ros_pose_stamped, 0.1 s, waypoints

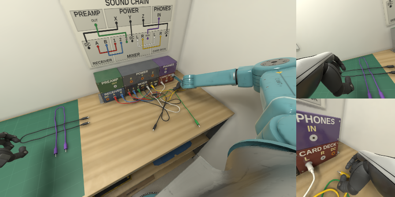R 548 -538 15, 48 14 -86, 28 -96 0, 12, tips 18 28 106, 17 66 108, 6 43 74. L 525 242 119, 38 -28 -88, -90 -32 -29, 12, tips 17 -28 107, 17 -66 108, 6 -44 74. Base. Head -33 45. Camera 150 -44 510, 59 -39 -71, -55 -84 0
right_pose: {position: {x: 0.5483, y: -0.5376, z: 0.0145}, orientation: {x: -0.956, y: -0.136, z: -0.257, w: 0.038}}
right_gripper: {position: 0.0115}
right_thumb: {thumb_x: 0.0176, thumb_y: 0.0282, thumb_z: 0.1063}
right_index: {index_x: 0.0173, index_y: 0.0659, index_z: 0.1079}
right_middle: {middle_x: 0.0065, middle_y: 0.0434, middle_z: 0.0745}
left_pose: {position: {x: 0.5252, y: 0.2420, z: 0.1190}, orientation: {x: -0.774, y: 0.584, z: -0.245, w: 0.003}}
left_gripper: {position: 0.0118}
left_thumb: {thumb_x: 0.0175, thumb_y: -0.0281, thumb_z: 0.1067}
left_index: {index_x: 0.0175, index_y: -0.0662, index_z: 0.1078}
left_middle: {middle_x: 0.0060, middle_y: -0.0436, middle_z: 0.0738}
base: {forward: 0.0000, left: 0.0000, turn_left: 0.000}
head: {pan: -0.577, tilt: 0.785}

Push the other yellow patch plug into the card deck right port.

right_pose: {position: {x: 0.5457, y: -0.5386, z: -0.0073}, orientation: {x: -0.957, y: -0.136, z: -0.255, w: 0.034}}
right_thumb: {thumb_x: 0.0179, thumb_y: 0.0283, thumb_z: 0.1065}
right_index: {index_x: 0.0174, index_y: 0.0662, index_z: 0.1077}
right_middle: {middle_x: 0.0059, middle_y: 0.0435, middle_z: 0.0745}
left_pose: {position: {x: 0.5250, y: 0.2414, z: 0.1192}, orientation: {x: -0.771, y: 0.589, z: -0.244, w: 0.003}}
left_gripper: {position: 0.0117}
left_thumb: {thumb_x: 0.0166, thumb_y: -0.0271, thumb_z: 0.1068}
left_index: {index_x: 0.0171, index_y: -0.0664, index_z: 0.1076}
left_middle: {middle_x: 0.0057, middle_y: -0.0439, middle_z: 0.0738}
base: {forward: -0.0001, left: 0.0000, turn_left: 0.000}
head: {pan: -0.579, tilt: 0.785}
